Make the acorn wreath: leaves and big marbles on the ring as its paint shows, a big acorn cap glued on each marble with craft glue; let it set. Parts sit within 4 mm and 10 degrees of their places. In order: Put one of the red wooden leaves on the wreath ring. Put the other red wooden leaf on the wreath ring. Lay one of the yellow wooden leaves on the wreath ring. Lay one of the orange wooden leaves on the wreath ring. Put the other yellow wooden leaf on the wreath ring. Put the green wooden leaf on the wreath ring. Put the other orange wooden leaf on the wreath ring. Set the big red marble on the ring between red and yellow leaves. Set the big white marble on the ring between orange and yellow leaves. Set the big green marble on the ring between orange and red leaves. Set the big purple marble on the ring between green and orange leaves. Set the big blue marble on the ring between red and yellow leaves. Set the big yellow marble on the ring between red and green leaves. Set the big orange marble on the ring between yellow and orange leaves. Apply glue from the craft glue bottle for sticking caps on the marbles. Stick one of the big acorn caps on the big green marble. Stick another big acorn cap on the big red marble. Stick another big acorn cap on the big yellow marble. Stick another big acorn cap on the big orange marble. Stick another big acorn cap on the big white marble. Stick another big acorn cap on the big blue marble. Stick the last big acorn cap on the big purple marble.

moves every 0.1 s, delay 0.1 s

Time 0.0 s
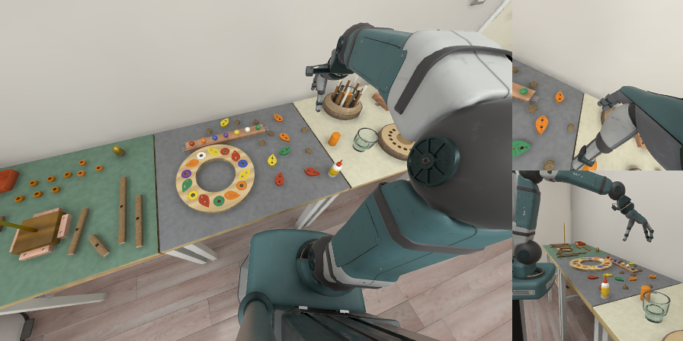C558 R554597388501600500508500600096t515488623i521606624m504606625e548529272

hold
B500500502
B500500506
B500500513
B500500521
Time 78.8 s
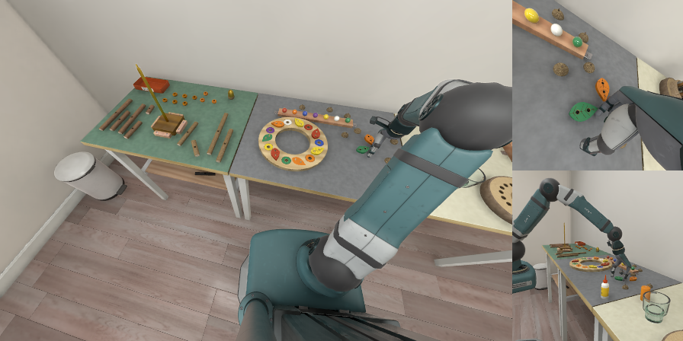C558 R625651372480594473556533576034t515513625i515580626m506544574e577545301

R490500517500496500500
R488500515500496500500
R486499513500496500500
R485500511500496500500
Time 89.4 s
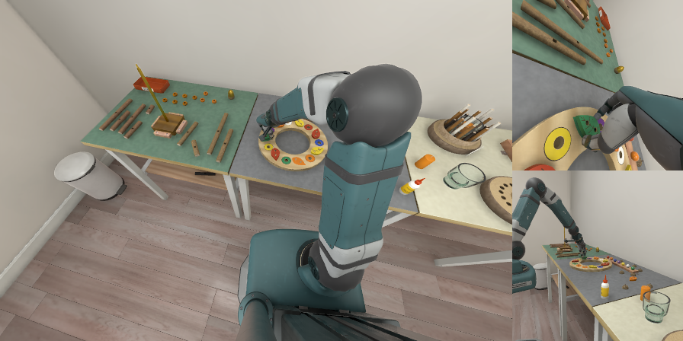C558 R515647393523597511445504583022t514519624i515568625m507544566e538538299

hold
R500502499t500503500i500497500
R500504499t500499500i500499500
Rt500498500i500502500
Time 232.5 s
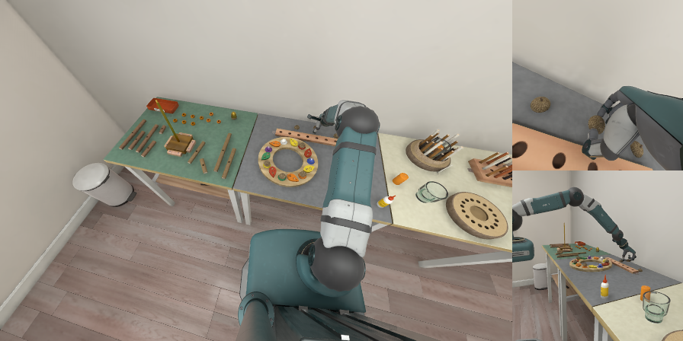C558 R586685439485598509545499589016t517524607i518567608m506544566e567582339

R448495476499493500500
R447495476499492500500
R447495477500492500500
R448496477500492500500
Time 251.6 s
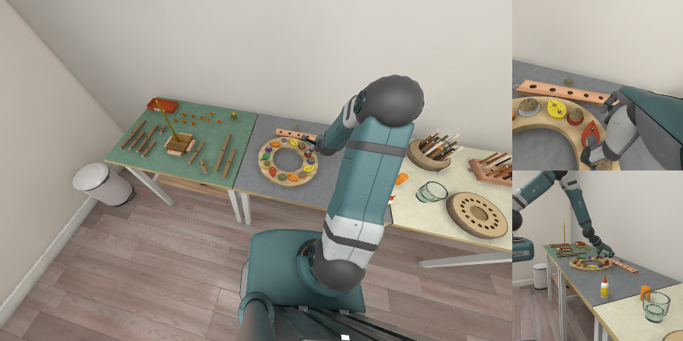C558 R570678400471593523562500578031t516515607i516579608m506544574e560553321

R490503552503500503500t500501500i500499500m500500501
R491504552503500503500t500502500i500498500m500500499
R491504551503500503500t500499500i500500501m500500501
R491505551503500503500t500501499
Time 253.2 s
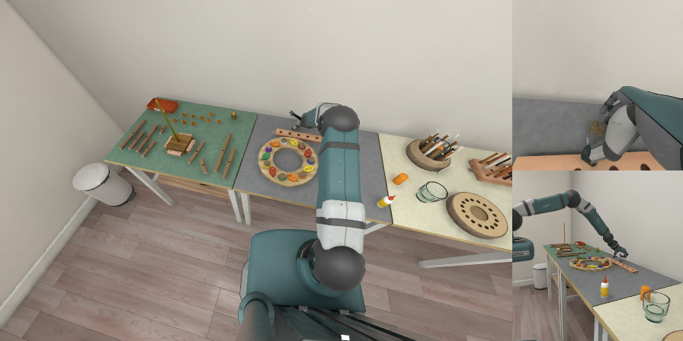C558 R561686449463588529562500578028t516518606i516577608m506544574e557585342

R511512512500501500500
R508514508
R507511507501501500500
R509505509
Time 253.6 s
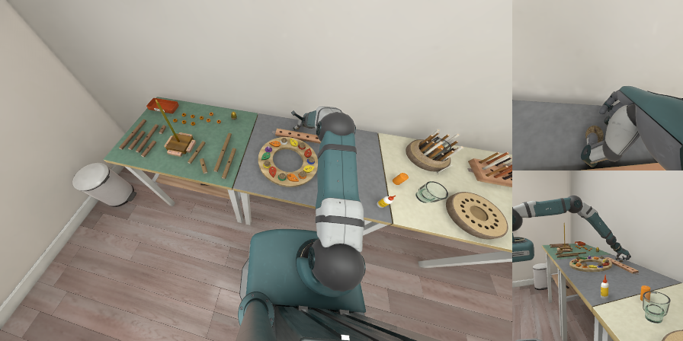C558 R565691453464588530563500577028t516518606i516577608m506544574e558592344

R509501509500501500500
R506499506
R499495498
R493492491
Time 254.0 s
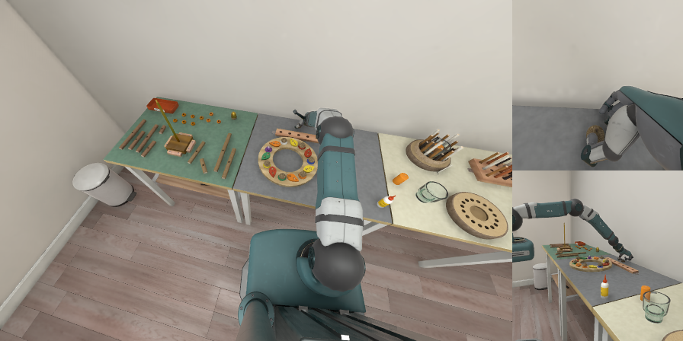C558 R567692456464588530564500577028t516518606i516577608m506544574e559596345

R490490488500499500500
R490492489
R494495493500499500500
hold
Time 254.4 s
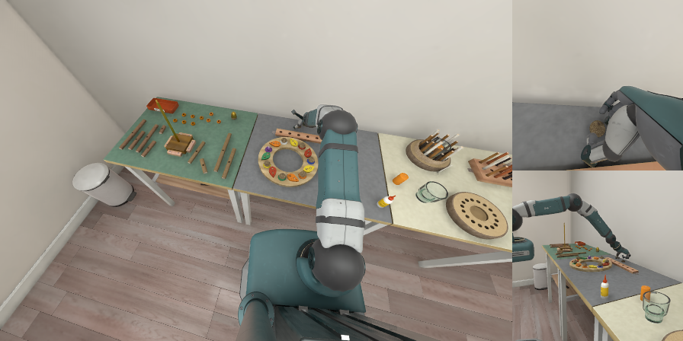C558 R564688452464588530563500577028t516518606i516577608m506544574e558590343

hold
hold
R501501501499498498500
R502502503497496496500
R504504505496494494500
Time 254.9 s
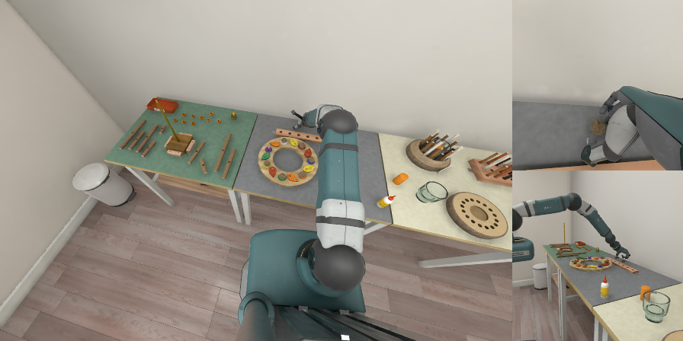C558 R564688452464589529562499578028t516518606i516577608m506544574e558589343

R505505505495493493500
R504508504496494494500
R503509503497495496500t501505500i501495500
R502512501
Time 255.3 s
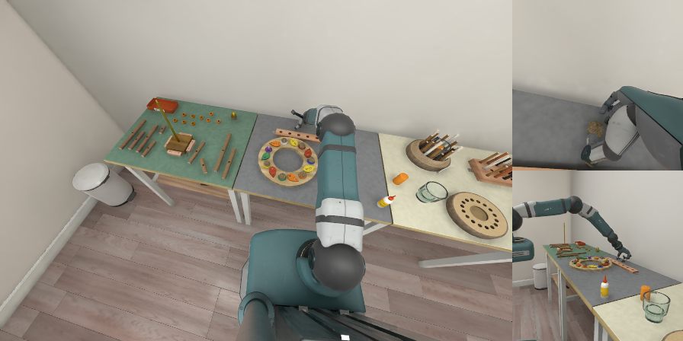C558 R565690453470593521555499583028t516518606i516577608m506544574e558593344

R501511501i501495500
R500508500500500500500i500495500
Rt500501500i500495500
Rt500501500i500495500
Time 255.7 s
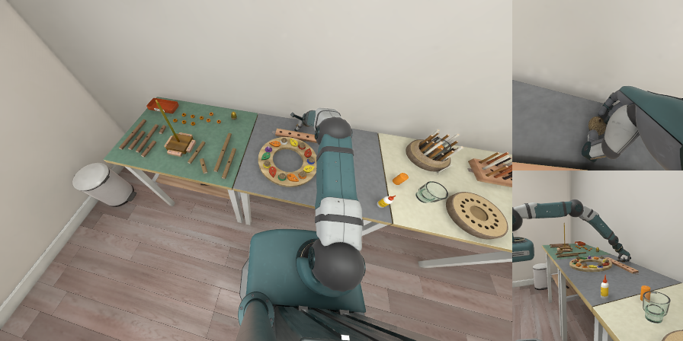C558 R566695454471594518553500585020t517522606i517571608m506544574e559597345

Rt500496500i501495500
Ri501495500
Ri501495500
Ri500495500
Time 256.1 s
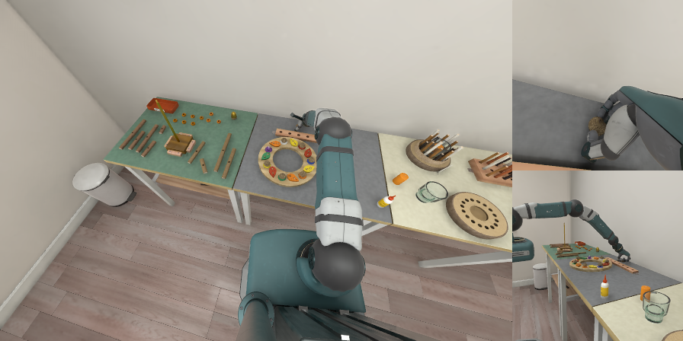C558 R566695454471594519553500585019t517520606i518565608m506544574e559597345

Ri500495500
Rt499500500i500499499
Rt499503499i500498498m500500499
Rt500504499i501497498m500500497
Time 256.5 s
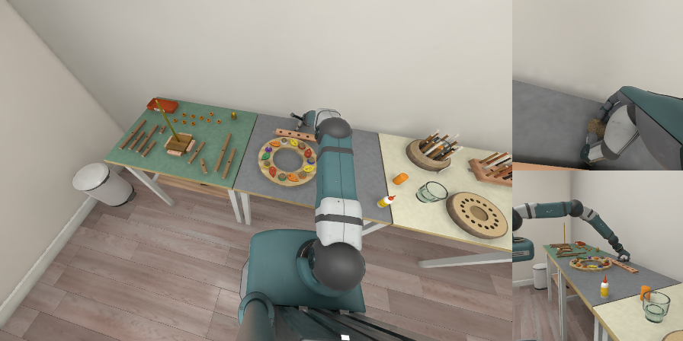C558 R566695454471594519553500585019t517518607i518561609m507544574e559597345

hold
R500499500m500500497
R500495500m500500497
R500488500t499502499m500500497
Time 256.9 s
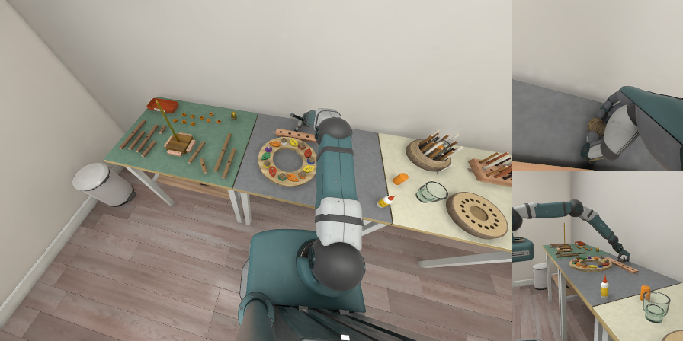C558 R566694454471594518553500585018t517520607i518563609m507544571e559597345

R498478498
R494470494500499500500m500500497
R484467484500498500500
R474470474499496500500
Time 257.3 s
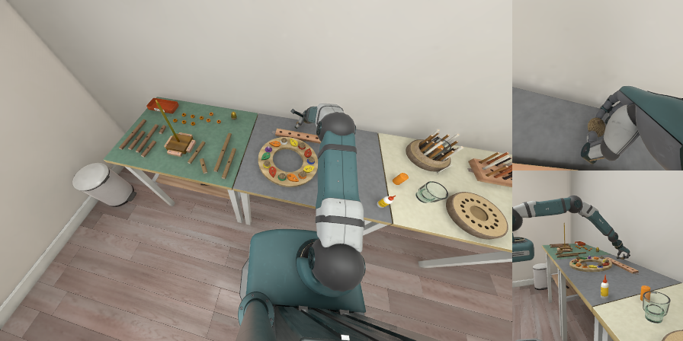C558 R565687452471594519553500585018t517520607i518563609m507544568e558590343

R466479466499495500500
R461488462500494500500
R460496461500494500500
R459499461499493500500
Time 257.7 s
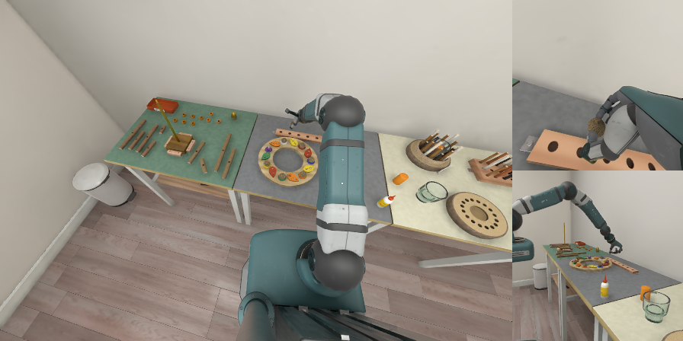C558 R553677440470594517548499588018t517520607i518563609m507544566e553573336

R459500461499493500500
R458500461499493500500
R458501461499493500500
R459503461499493500500
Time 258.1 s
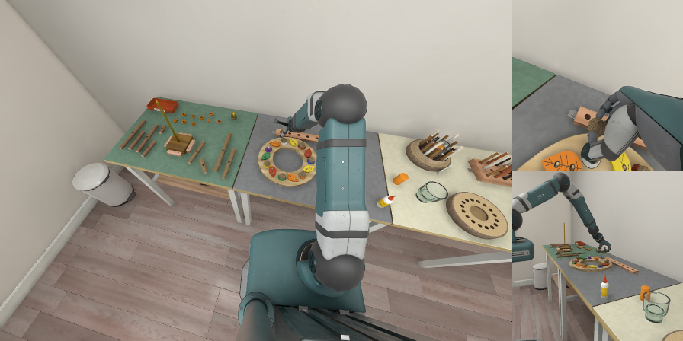C558 R536677423469594514539499592018t517520607i518563609m507544566e546563330

R462506464500493500500
R467509470500493500500
R478512481
R488513490499498500500
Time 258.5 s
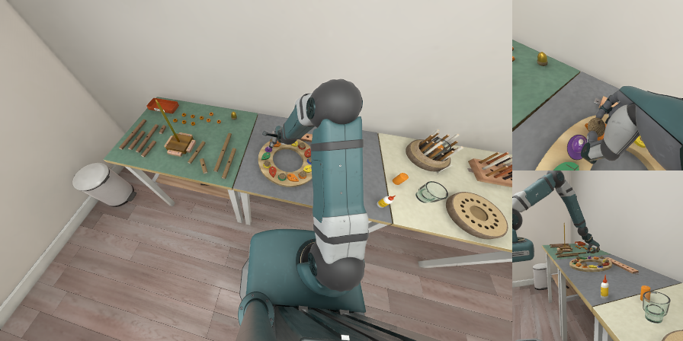C558 R522679409468594511529499596018t517520607i518563609m507544566e540558326

R495509496
hold
hold
R499500500500500500500
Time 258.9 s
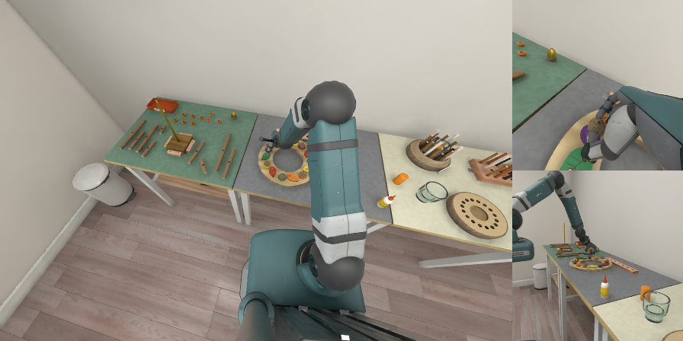C558 R519683406467594509527500596018t517520607i518563609m507544566e538559327

hold
hold
R500503499
R500506499
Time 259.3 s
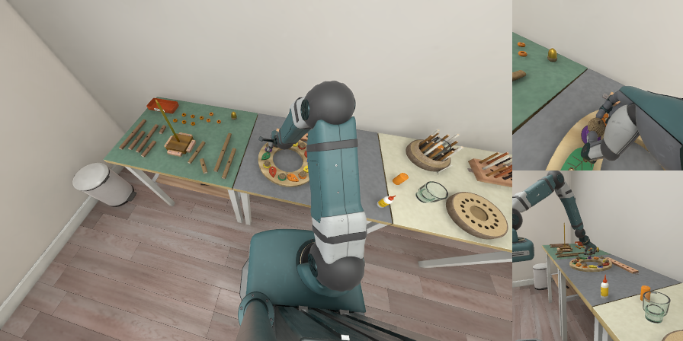C558 R518683406467594509527500596018t517520607i518563609m507544566e538559327

R500508499
R500508500
R500506500
R500505500i500497498m500500499
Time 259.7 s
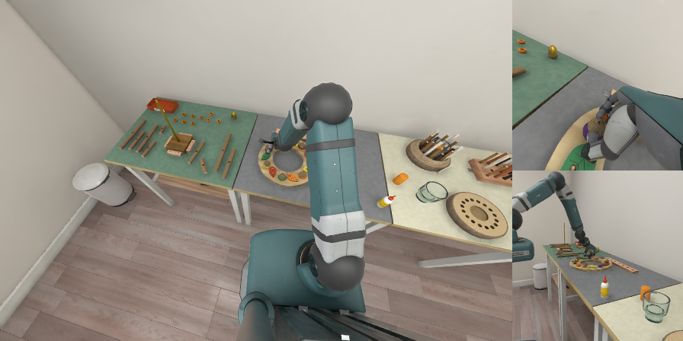C558 R518686406467594509527500596018t517520607i518563609m507544566e537561328

Rt500501500i500499500
Rt500499500i500501500m500500501
Rt499496500i500503500m500500501
Rt498494501i500505500
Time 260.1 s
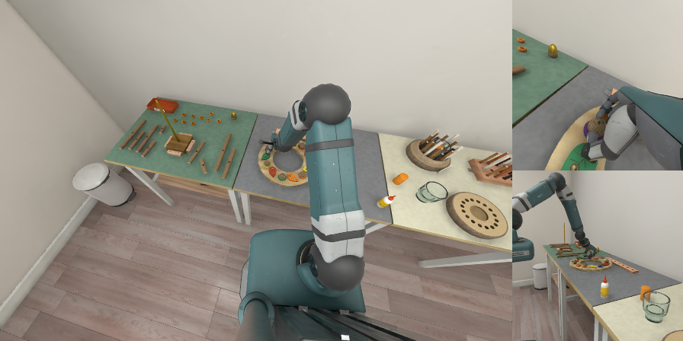C558 R518687406467594509527500596019t517520607i518563609m507544566e537562329

Rt498492505i498515499m500500503
Rt499497502m500500505
Rt501501499m500500506
Rt500502497
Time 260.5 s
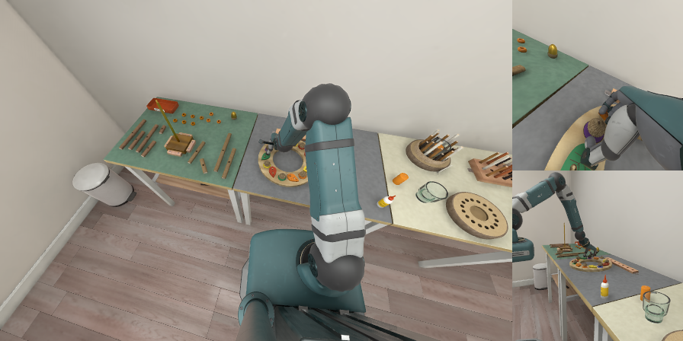C558 R518687406467594509527500596032t515514610i516577608m507544570e537562329

R500500499t501501498m500500503
R500500497
hold
hold
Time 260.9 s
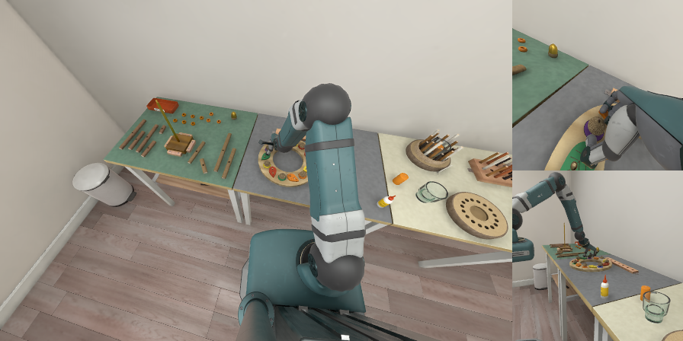C558 R518687405467594509527500596031t516515607i516579608m507544574e537562329

hold
R500493500
R502484499
R510476494501502500500
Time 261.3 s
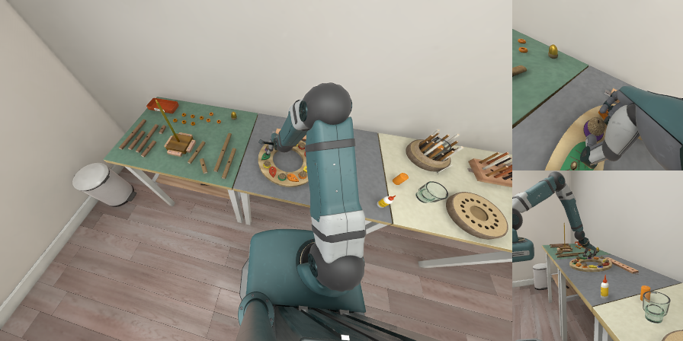C558 R518685405467594509527500596031t516515607i516579608m507544574e537561328

R520473488501504500500
R531474482500506500500
R539477478499508500500
R543481476499509500500
